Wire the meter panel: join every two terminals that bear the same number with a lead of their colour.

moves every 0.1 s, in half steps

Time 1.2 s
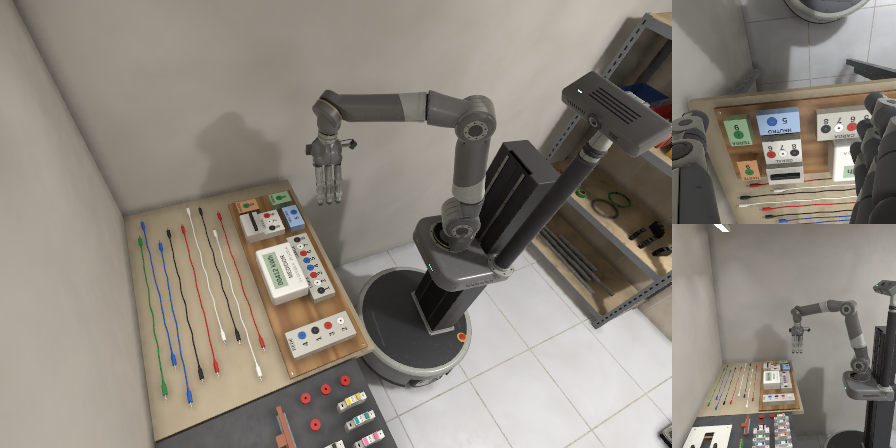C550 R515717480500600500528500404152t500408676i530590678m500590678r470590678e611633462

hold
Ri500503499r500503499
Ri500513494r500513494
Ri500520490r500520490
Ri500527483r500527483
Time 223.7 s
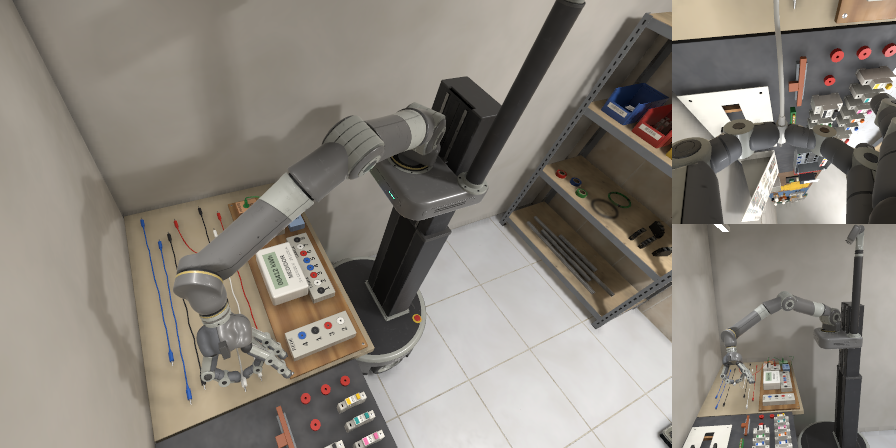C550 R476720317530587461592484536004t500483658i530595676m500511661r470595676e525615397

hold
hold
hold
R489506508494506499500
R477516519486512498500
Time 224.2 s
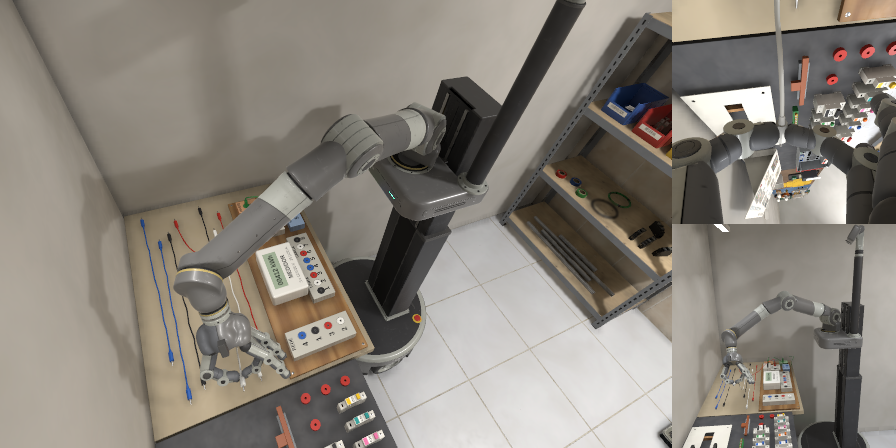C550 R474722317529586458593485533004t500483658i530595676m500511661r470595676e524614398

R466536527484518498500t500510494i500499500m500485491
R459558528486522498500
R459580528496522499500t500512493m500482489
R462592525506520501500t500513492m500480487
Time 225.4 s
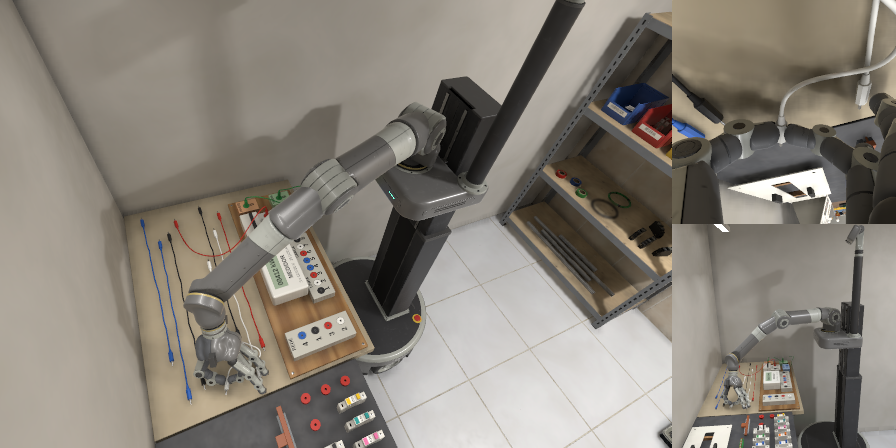C550 R460765327516590459599486509004t500483659i530594677m500510661r470594677e515643397

Rt500510493i500495502m500485491r500495502
Rt500509494i500498501m500487492r500498501
Ri500501500r500501500
Ri500502499r500502499
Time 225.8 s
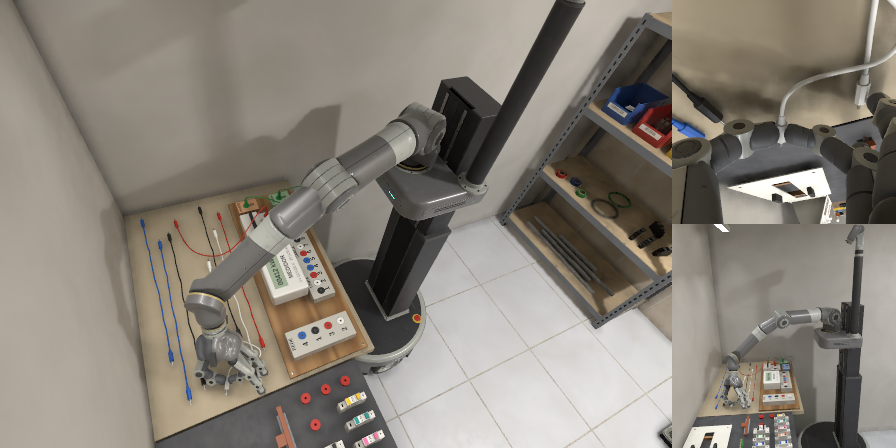C550 R460765327516590459599486509004t500483659i530592677m500510661r470591678e515642397

hold
hold
R500508500i500501499r500502499
R500520500
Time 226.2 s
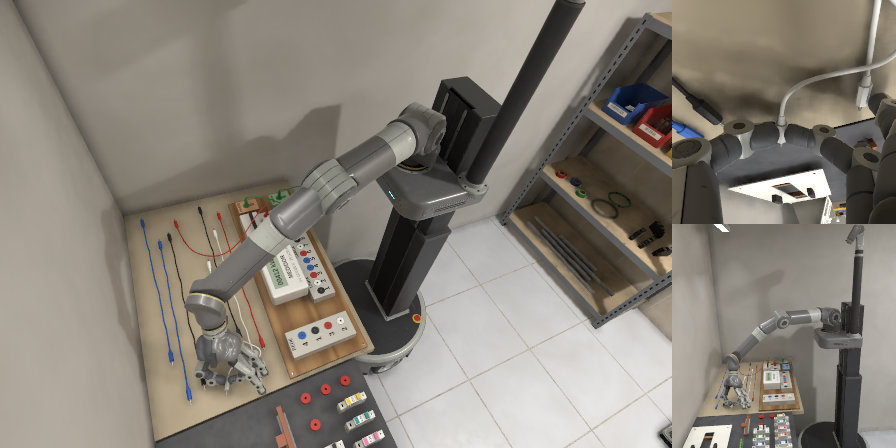C550 R460766327516590459599486509004t500483659i530593676m500510661r470593677e515643397

R500518502
Rt500510494i500501500m500486492
Rt500512492m500483489
Rt500514491m500480487
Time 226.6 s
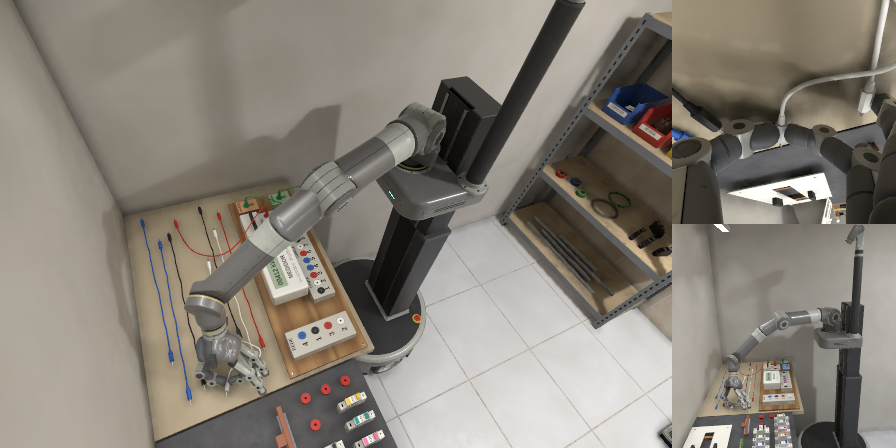C550 R460767327517590459599486509004t500483659i530595676m500510661r470594676e515645397

R500504500t500515490m500478485
Rt500514491m500480486
Rt500506497m500491495
Rt500499500m500501500
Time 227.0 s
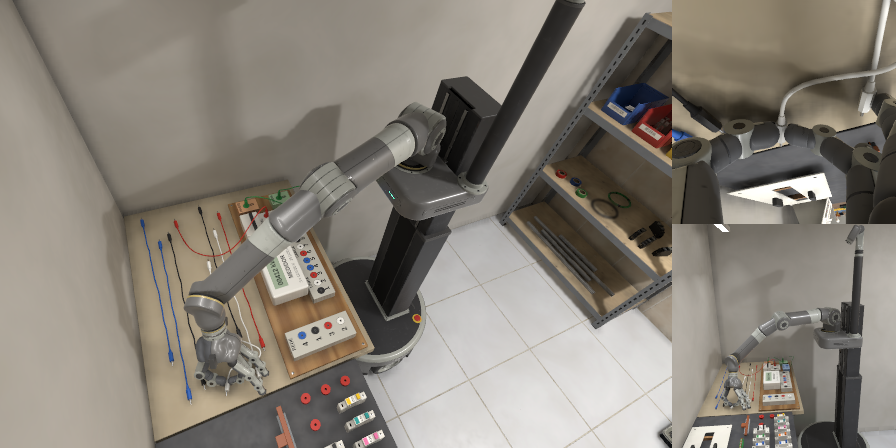C550 R460768327517590459599486509004t500483659i530595676m500510661r470594676e515646397

Rt500498500m500502500
Rt500496500m500504500
Rt500495500m500505500
Rt500491500i500510495m500511500r500513494
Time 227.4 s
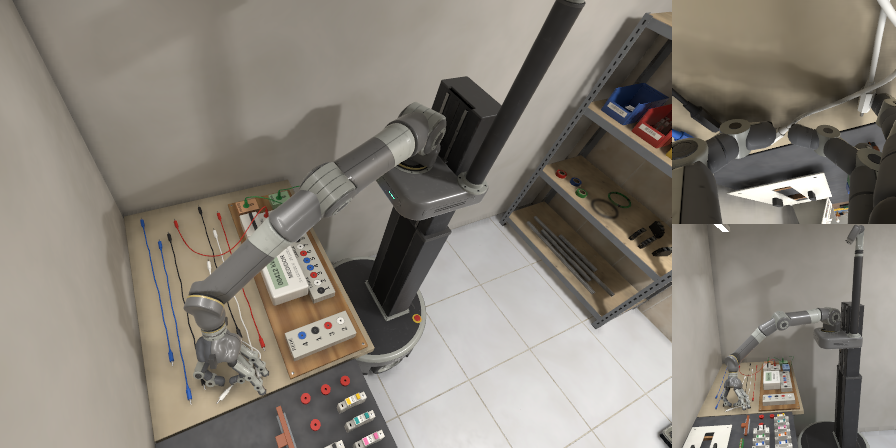C550 R460768327517590459599486509011t500480659i530595676m500514661r470594676e515646397

Rt500494499i500514493r500517491
Rt500497499i500525484m500506499r500517490
Rr500516489
Ri500514490r500514490
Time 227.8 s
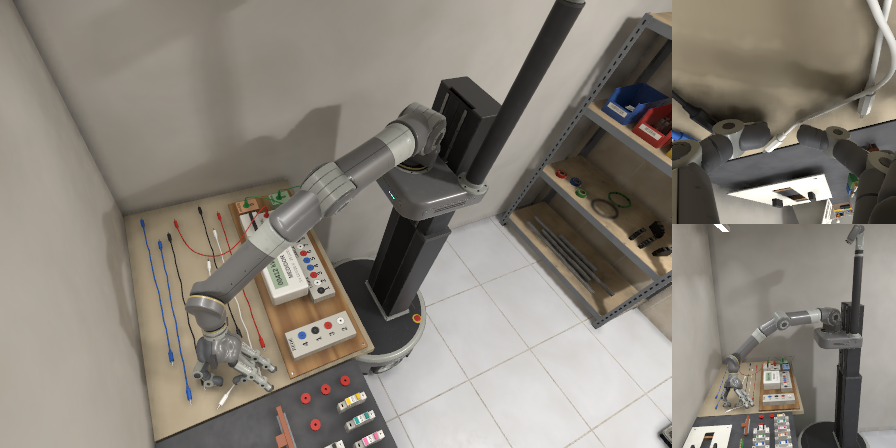C550 R460768327516590459599486509024t500475657i530620661m500523660r470617663e515645397

Rr500510492
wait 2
Ri500501499
Ri500502498
R500498500
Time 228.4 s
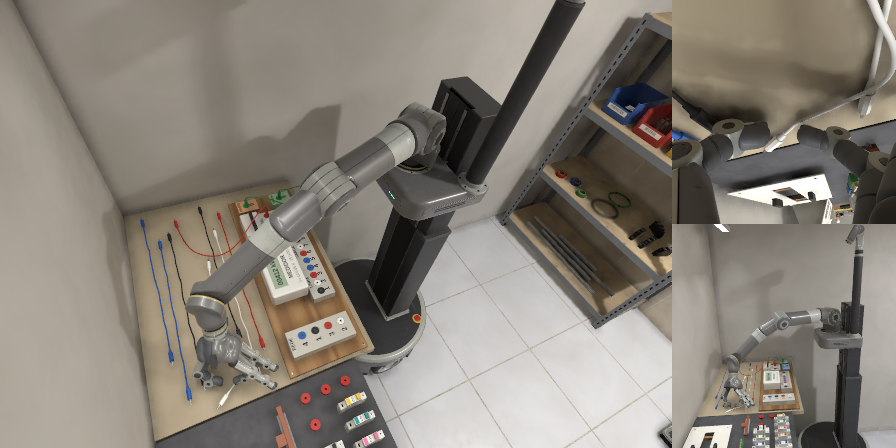C550 R460768327516590459599486509025t500475658i530623659m500523660r470624657e515645397

R500490500
R500478500
R500468500
R500464500
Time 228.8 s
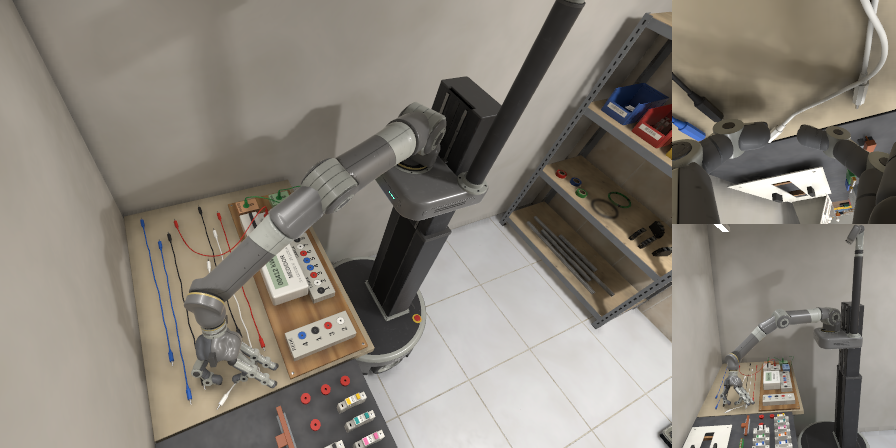C550 R460764326516590459599487509025t500475658i530623659m500523660r470624657e515641397

R500474500
hold
hold
hold
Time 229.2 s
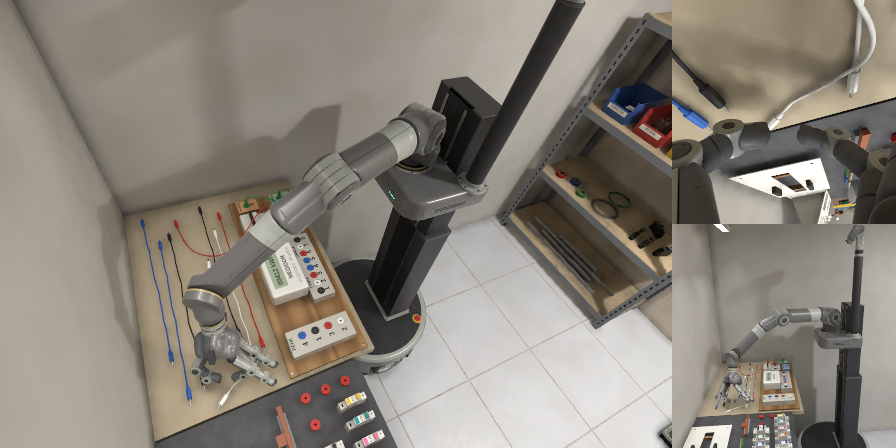C550 R460760326516590459599486509025t500475658i530623659m500523660r470624657e516639396

hold
R500492500499486506500
R500484500496472512500
R500482498493456519500
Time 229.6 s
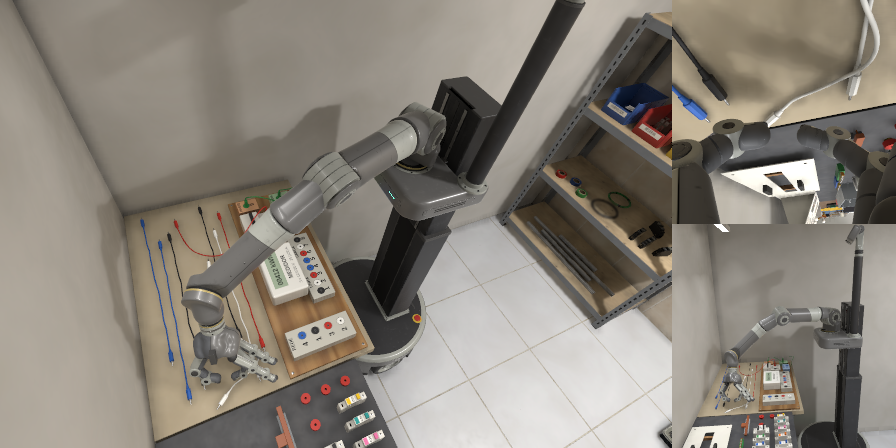C550 R460759326516590459598491519025t500475658i530623659m500523660r470624657e516638397

R500484498492440527500
R498486498489426531500
R499488496489420533500
R499490496487418534500
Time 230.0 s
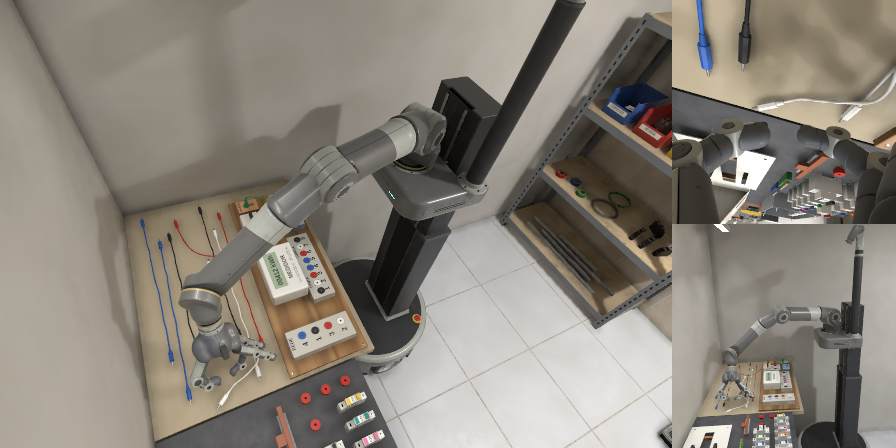C550 R460756326517591461578512561025t500475658i530623659m500523660r470624657e514636399

R501490496487416534500
R500492498487416534500
R499492496485416534500
R499492496485416532500
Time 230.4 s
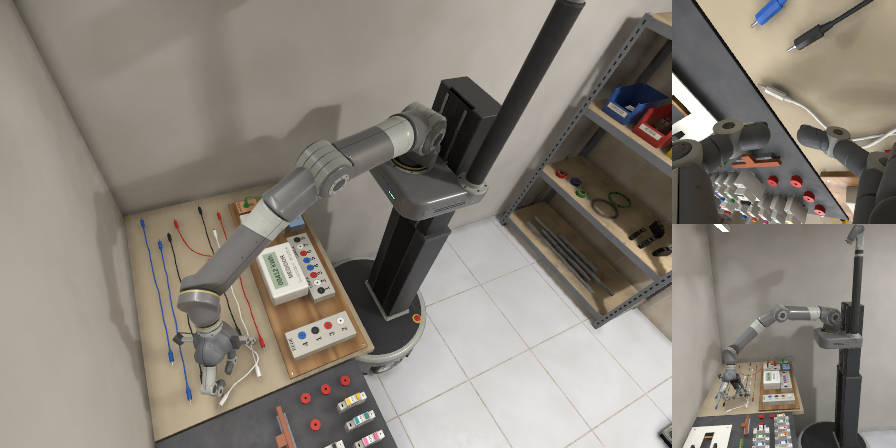C550 R460754325517591463510536593025t500475658i530623659m500523660r470624657e511635402

R501494494487416532500
R499496496485418534500
R501496496485416534500
R499496496485416532500
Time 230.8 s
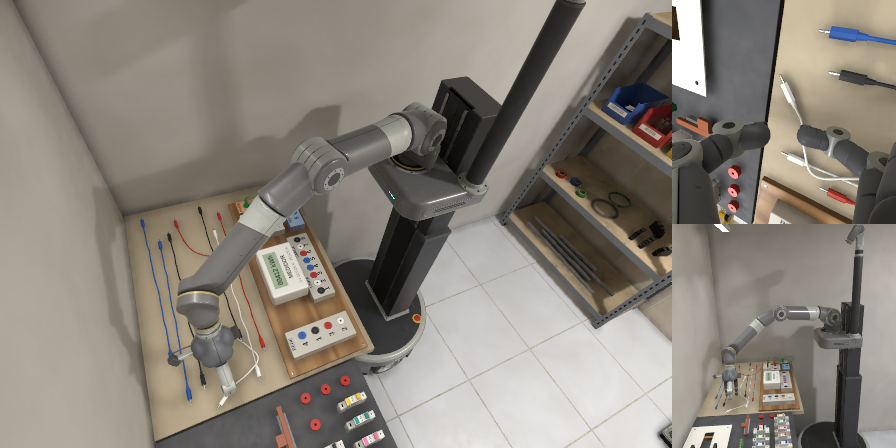C550 R460753324517592464451540577025t500475658i530623659m500523660r470624657e508635404

R499498496485416532500
R501500496485416534500
R501498496485416534500
R501498496483418532500
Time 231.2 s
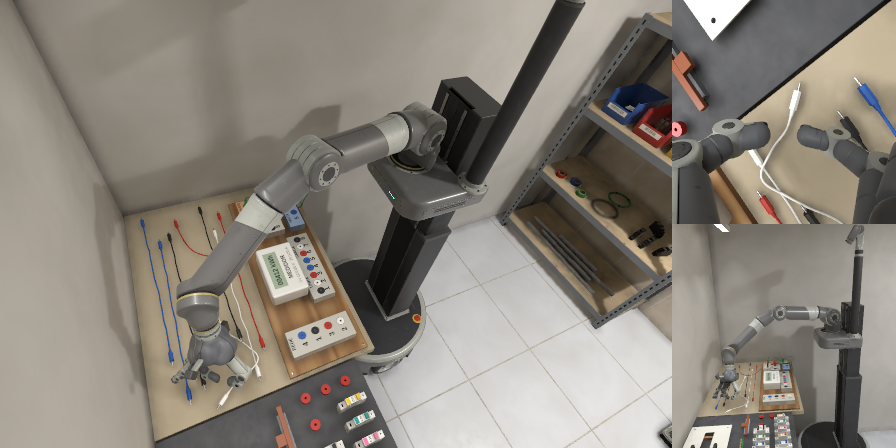C550 R460752323517592464404523516025t500475658i530623659m500523660r470624657e506636407

R499500496483418532500
R499500496485416534500
R501500496485416534500
R501500496485416534500
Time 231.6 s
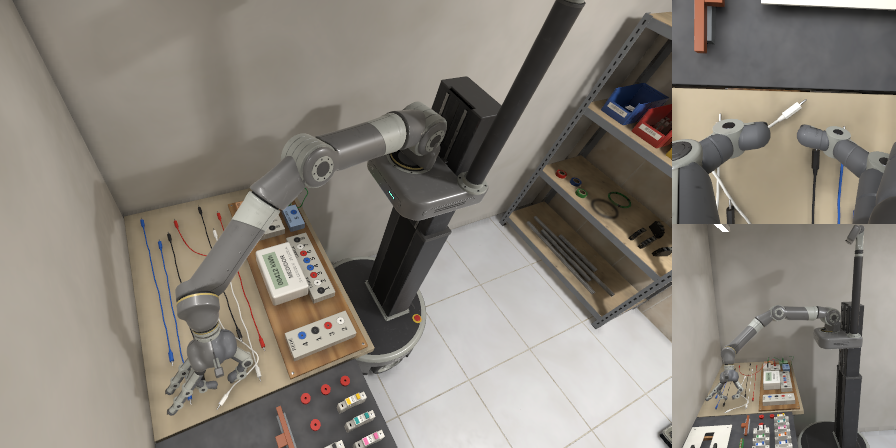C550 R459752321516592464412496452025t500475658i530623659m500523660r470624657e503637411

R499502496485418534500
R499502496484418536500
R501502496484418536500
R501502496484418536500
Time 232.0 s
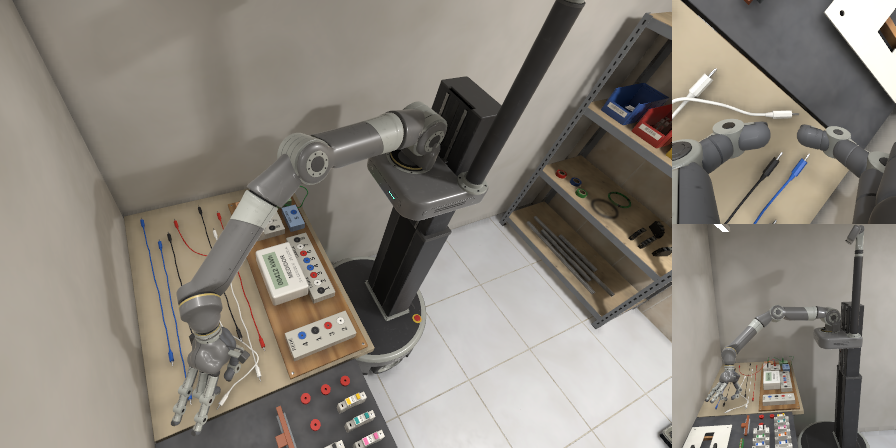C550 R459753320514592463463470412025t500475658i530623659m500523660r470624657e500638414

R501504496486416536500
R499504496486418536500
R499504496484418536500
R499506496486418538500
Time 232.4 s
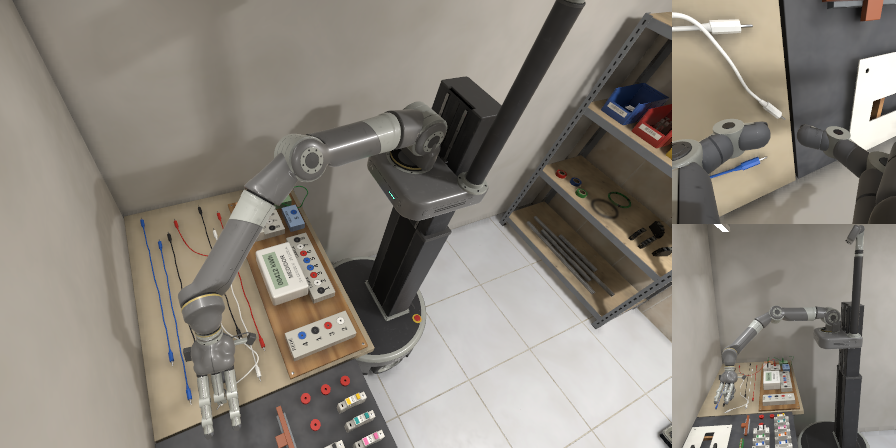C550 R459754319513591462525459412025t500475658i530623659m500523660r470624657e498641417

R498508498486420538500
R503508496486420538500
R501510496488420539500
R501510496489430535500
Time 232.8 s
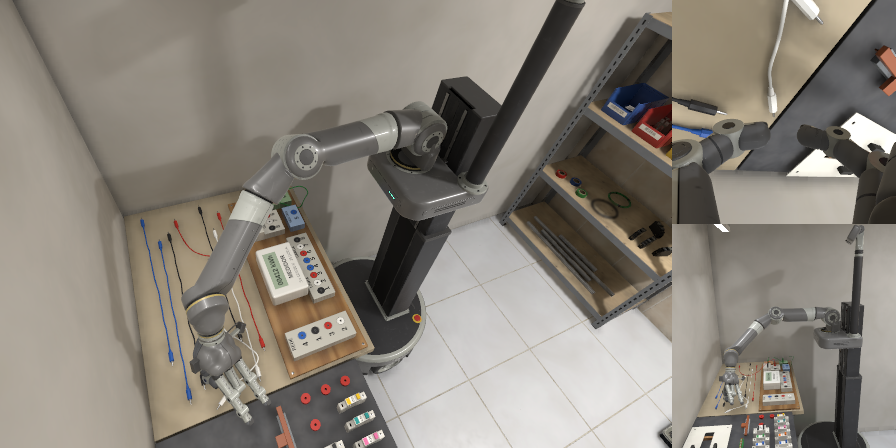C550 R459755319511591460581469451025t500475658i530623659m500523660r470624657e496643420

R498512498490444529500
R500516500493464519500
R500520500497482510500
R500514498499492504500
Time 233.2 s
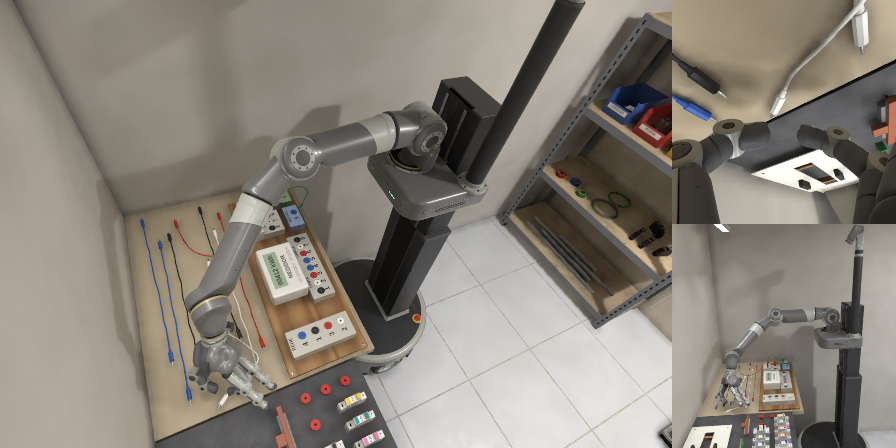C550 R459759318509590458598484488025t500475658i530623659m500523660r470624657e495647422

hold
hold
hold
R502516500492502499500
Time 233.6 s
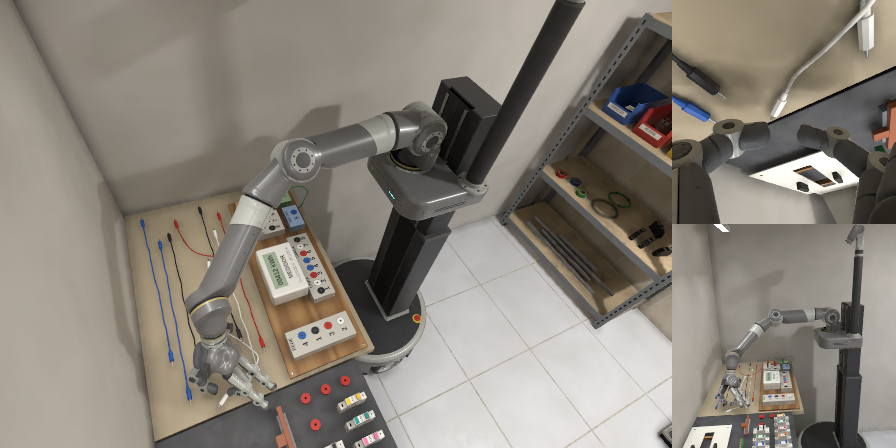C550 R459760318509590458598485489025t500475658i530623659m500523660r470624657e495648421

R502532498486502500500
R500536500490502500500
R500530500
R502526498
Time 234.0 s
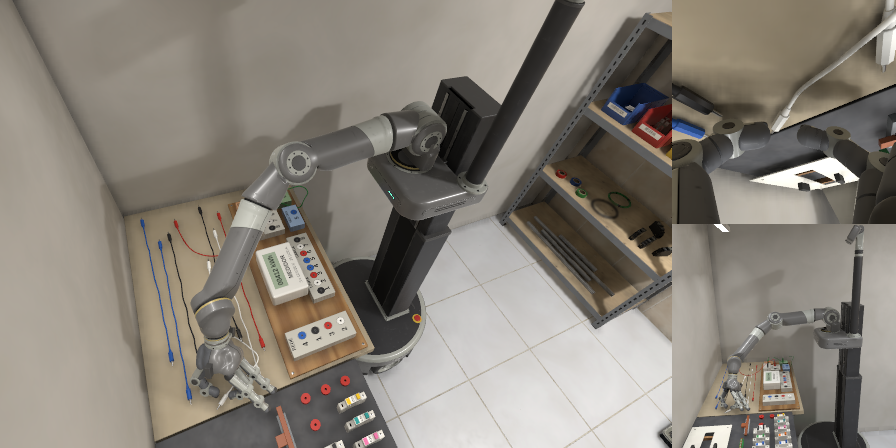C550 R459767318509587452598484489025t500475658i530623659m500523660r470624657e493654424

R500520500
R500510502
hold
hold
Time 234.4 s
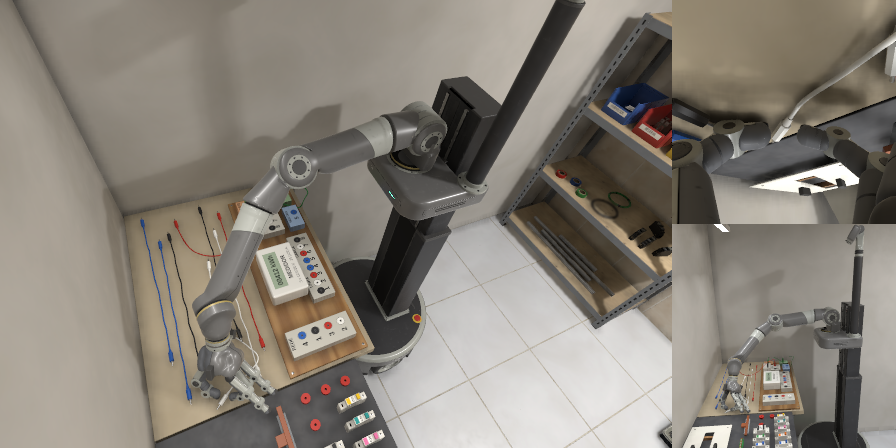C550 R459769317508587452598484489024t500475657i530623659m500523660r470624657e494656424

hold
Rt500503501i500502498m500496500
Rt500504501m500495500
Rt500504501m500495500
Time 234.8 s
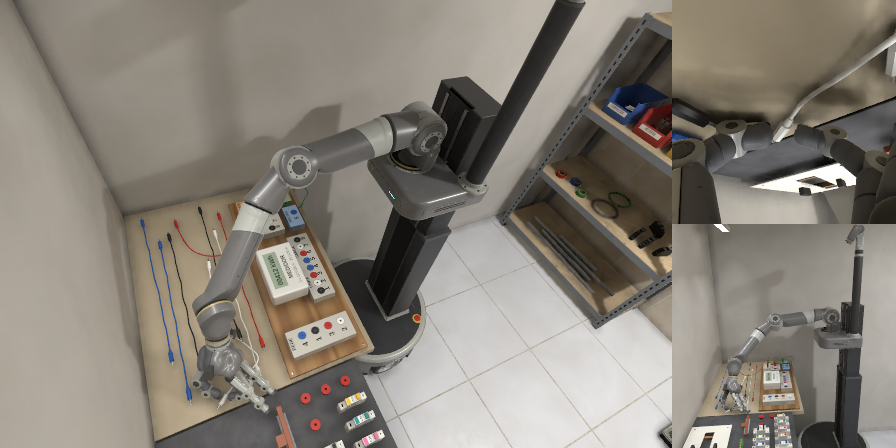C550 R459769318508587452598484489018t500478658i530622659m500519660r470624657e494655424

Rt500503500m500495500
Rt500503500m500495500
Rt500503500m500495500
Rt500503500m500495500
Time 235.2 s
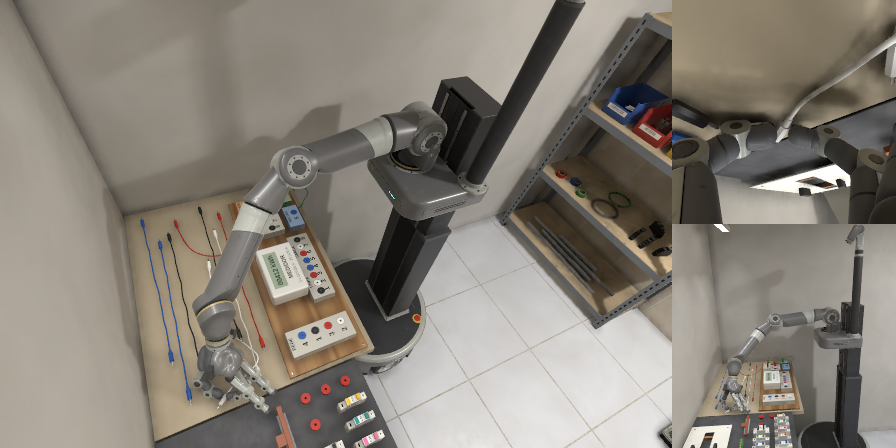C550 R459769318508587452598484489010t500481657i530622660m500514660r470624657e494656424

Rt500504500m500495500
Rt500499500m500499500
Rt500501499i500501499m500496498r500498502
Ri500499501m500496497r500494505
